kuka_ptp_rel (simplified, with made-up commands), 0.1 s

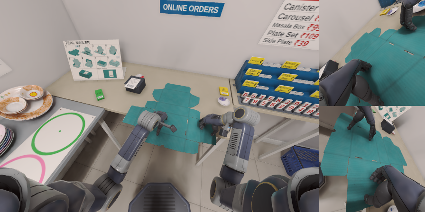R joints 30 15 -7 102 29 -102 -56, 420 -272 875, -9 -9 -99, 73 67 -12, 47, tips 15 16 124, 21 78 125, 4 78 125, -12 78 122, -28 80 109. L joints -17 15 -16 98 -2 -76 10, 459 -15 867, 1 0 -100, -92 40 -1, 96, tips 15 12 123, 21 -106 124, 4 -106 126, -13 -107 122, -28 -104 102. Torso joints 613. Base. Head 0 50. Camera 103 0 1470, 64 0 -76, 0 -100 0

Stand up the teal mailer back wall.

R: PTP_REL {A1 0.08, A2 -0.39, A3 0.03, A4 -0.12, A5 -0.07, A6 0.42, A7 -0.37}
L: PTP_REL {A1 -0.14, A2 -0.52, A3 -0.19, A4 1.91, A5 -0.97, A6 0.44, A7 0.43}
